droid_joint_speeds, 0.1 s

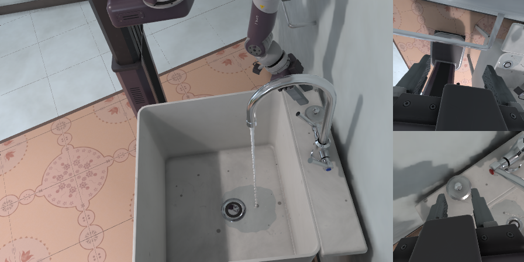R joints 30 49 43 97 -4 -46 -2, 417 -388 950, 55 -27 -79, -43 -90 1, 44. L joints -37 41 11 93 0 35 37, 408 -75 1099, 0 0 -100, 0 -100 0, 94. Torso joints 911. Camera 190 -1121 1871, -9 58 -81, 99 -6 -15

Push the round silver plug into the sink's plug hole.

[0.00, 0.00, 0.00, 0.00, 0.00, 0.00, 0.00, 0.53, 0.00, 0.00, 0.00, 0.00, 0.00, 0.00, 0.00, 0.00, 0.000]
